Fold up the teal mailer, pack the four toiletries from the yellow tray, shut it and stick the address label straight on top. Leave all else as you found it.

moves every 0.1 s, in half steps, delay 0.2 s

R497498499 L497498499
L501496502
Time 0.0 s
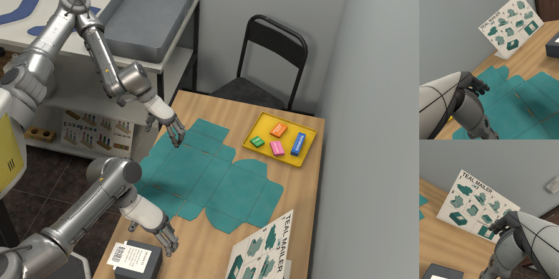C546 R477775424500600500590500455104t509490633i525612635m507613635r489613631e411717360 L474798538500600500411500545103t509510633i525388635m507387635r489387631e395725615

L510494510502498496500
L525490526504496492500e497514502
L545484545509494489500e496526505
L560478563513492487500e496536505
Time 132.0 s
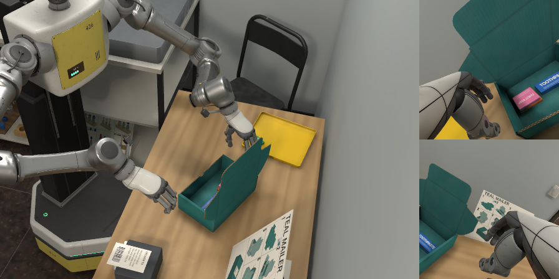C546 R480791465529596504585476453036t514525634i525577635m506577635r489578631e361732447 L543815546500600499415500553051t513483634i525416635m507415635r488416632e509787646

L523504547502464499500
L519504543500464500500
L519506538500464500500
L518506536502464499500
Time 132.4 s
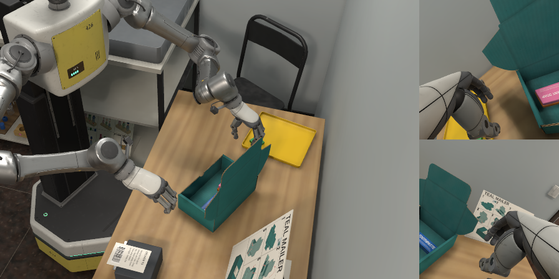C546 R480791465529596504585476453036t514525634i525577635m506577635r489578631e361732447 L549816557500600499404500529051t513483634i525416635m507415635r488416632e508789650

L517506532502464499500
L516506528502464499500
L515506526500466500500
L514506524501466502500
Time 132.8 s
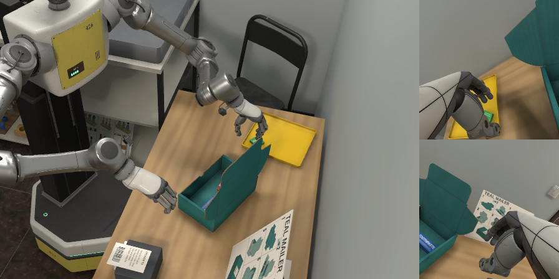C546 R480791465529596503585476453036t514525634i525577635m506577635r489578631e361732447 L553818564500600500400500502051t513483634i525416635m507415635r488416632e506791649

L514506524502464499500e500504478
L515506521502464499500
L514506520500464500500
L514506520500464500500
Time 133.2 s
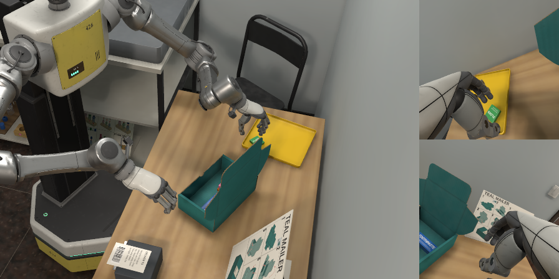C546 R480791465529596504585476453036t514525634i525577635m506577635r489578631e361732447 L556819569500600500403500476051t513483634i525416635m507415635r488416632e505793645

L514506520502466499500
L514506520502466499500e502496474
L514506517500464500500e526464492
L513504515500468500500e553428510
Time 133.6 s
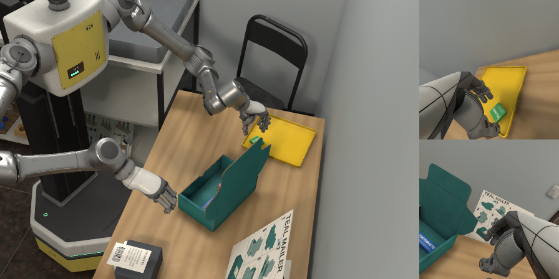C546 R480791465529596503585476453036t514525634i525577635m506577635r489578631e361732447 L559821573500600500413500451051t513483634i525416635m507415635r488416632e504794640

L510502515500480500500e543440514
L504498509500492500500e519474504
hold
hold
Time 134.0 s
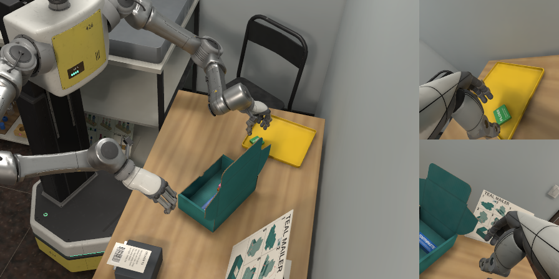C546 R480791465529596503585476453036t514525634i525577635m506577635r489578631e361732447 L562822575500600500422500438051t513483634i525416635m507415635r488416632e512784643

hold
L499500503
hold
L499500503
hold
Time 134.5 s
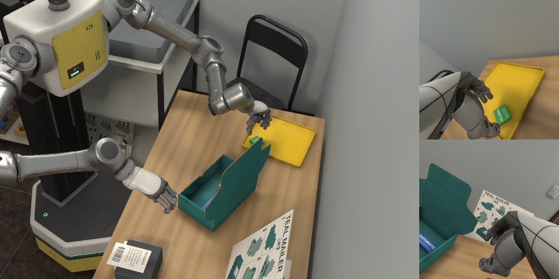C546 R480791465529596504585476453036t514525634i525577635m506577635r489578631e361732447 L562822575500600500421500438051t513483634i525416635m507415635r488416632e512784643

hold
L506524508
L513548513500498500500r500499500
L516556516
L513552513
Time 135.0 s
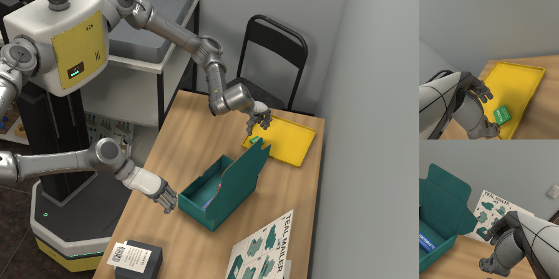C546 R480791465529596504585476453036t514525634i525577635m506577635r489578631e361732447 L563826576500600500422500438051t513483634i525416635m507415635r488416632e511786643

L508544509
L503534505e495504496
L499530503
L498524501
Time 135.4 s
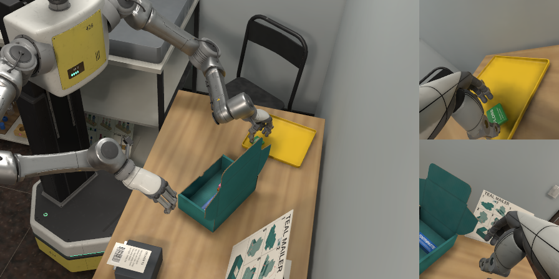C546 R480791465529596503585476453036t514525634i525577635m506577635r489578631e361732447 L565836578500600500422500437051t513483634i525416635m507415635r488415632e509788644

L498516501
hold
Li500499500
Lt500498500i500502500m500501500r500502500
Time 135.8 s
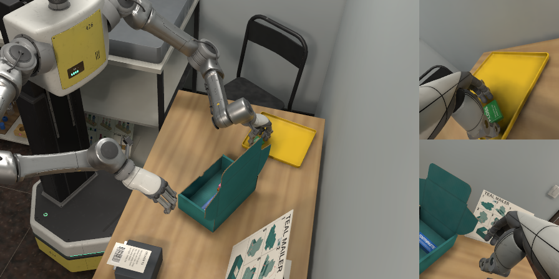C546 R480791465529596504585476453036t514525634i525577635m506577635r489578631e361732447 L565841578500600500422500437051t513483634i525416635m507415635r488415632e508789644

Lt501494500i500505500m500505500r500506500
Lt501491500i500509500m500508500r500509500
Lt502489500i500507500m500510500r500505500
Lt501495500i500505500m500505500r500506500
Lt500499499i500501500m500499500r500505500
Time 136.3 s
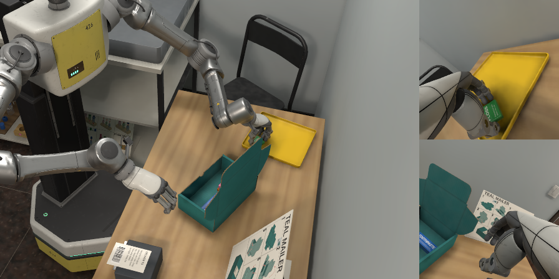C546 R480791465529596504585476453036t514525634i525577635m506577635r489578631e361732447 L565841578500600500422500437044t514480634i525420635m507420635r488420632e508789644

Lt500494498i500503499m500500499
Lt501488498i499505499m500502499r500502499
Lt501484497i499507498m500503499r500502499
Lt501485498i499507499
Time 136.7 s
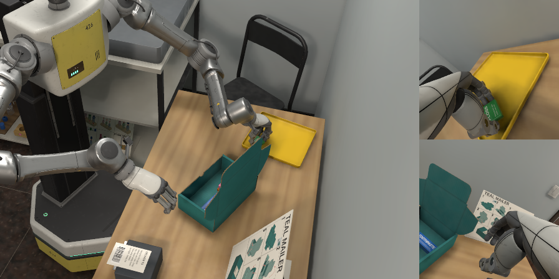C546 R480791465529596504585476453036t514525634i525577635m506577635r489578631e361732447 L566841578500600500422500437040t514479634i525423635m507422635r488425632e508789644

Lt501486498m500503500
Lt501486498
Lt501487497m500503499
Lt501487497
Lt501487497
L498498504t501486498
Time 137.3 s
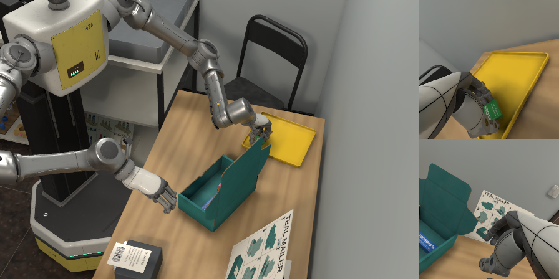C546 R480791465529596504585476453036t514525634i525577635m506577635r489578631e361732447 L566841578500600500422500437037t514477634i525424635m507423635r488424632e508789644

L498484504t501486498
L499464503t501486498
L498436501t500487497
L496418498500504500500t500487497e522470500
L492422491500514500500t500487497
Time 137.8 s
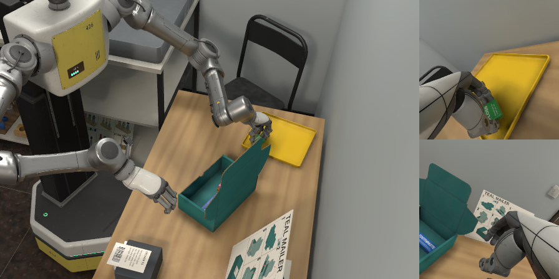C546 R480791465529596504585476453036t514525634i525577635m506577635r489578631e361732447 L566836579500600500422500437037t514477634i525423635m507423635r488424632e509787644

L484438484501526502500t500487497
L479460480501534502500t500487497
L480474477500536500500t500487497
L480486477500538500500t500487498
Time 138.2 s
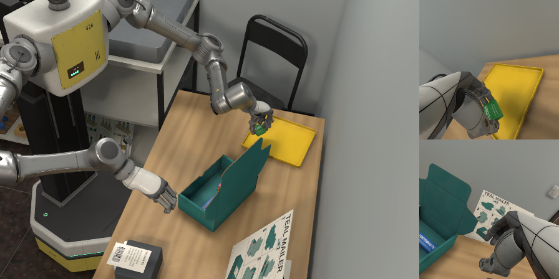C546 R480791465529596504585476453036t514525634i525577635m506577635r489578631e361732447 L563821576500600500414500449037t514477634i525424635m507423635r488424632e513782647

L480490477500538500500t500487498
L478492479498536501500t500487498e507486517
L477494477498536501500t500487497e507484514
L479494476498536501500t500487497
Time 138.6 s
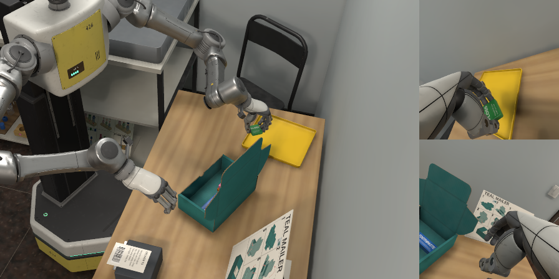C546 R480791465529596504585476453036t514525634i525577635m506577635r489578631e361732447 L559818570500600501403501474038t514477634i525424635m507423635r488424632e514780651

L479494476498536501500t500487497
L478494474500536500500t500487498
L478494471500536500500t500487498
L477492467498538501500t500487498
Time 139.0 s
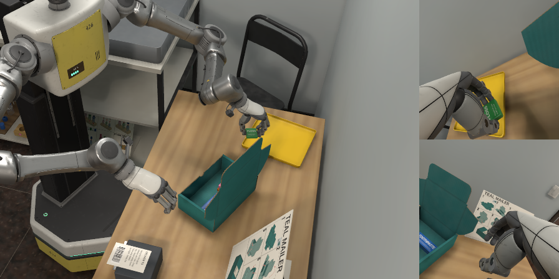C546 R480791465529596504585476453036t514525634i525577635m506577635r489578631e361732447 L555818565500600500400500501037t514477634i525424635m507423635r488424632e515777653

L476494465498538501500t500487497
L475494464498536501500t500487497
L473492460497536499500t500487497e508488490
L470490455497536499500t500487498e509486484
